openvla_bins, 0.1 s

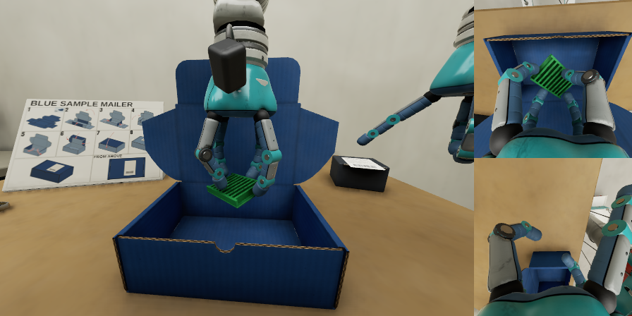R 272 1 194, 0 97 24, -76 15 -63, 46, tips 0 -30 111, 97 0 108, 0 29 111, -97 0 108. L 2 23 211, -1 97 25, -78 15 -61, 35, tips 0 27 123, 36 0 125, 0 -22 126, -35 0 125. Base. Head 0 14. Camera 205, 0 -97 -25

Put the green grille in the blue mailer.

128 128 128 128 128 128 93 128 128 128 128 128 128 128 128 128 128 128 128 136 129 126 127 126 128 65 128 128 128 128 128 128 128 128 128 128 128 128 128 128 128 128 128
